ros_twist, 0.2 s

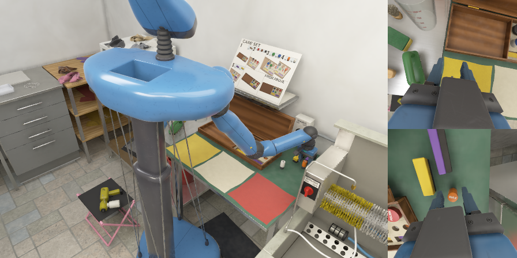R 526 -574 909, 19 -5 -98, -27 -96 0, 46. L 443 128 1026, 54 -16 -83, -28 -96 0, 44. Base. Camera -843 -687 1949, 70 44 -56, 53 -85 0

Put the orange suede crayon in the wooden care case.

right_twist: {linear: {x: 0.001, y: 0.000, z: -0.008}, angular: {x: 0.00, y: 0.00, z: 0.00}}
right_gripper: {position: 0.046}
left_twist: {linear: {x: 0.000, y: 0.000, z: 0.000}, angular: {x: 0.00, y: 0.00, z: 0.00}}
left_gripper: {position: 0.044}
cmd_vel: {linear: {x: 0.000, y: 0.000}, angular: {z: 0.00}}
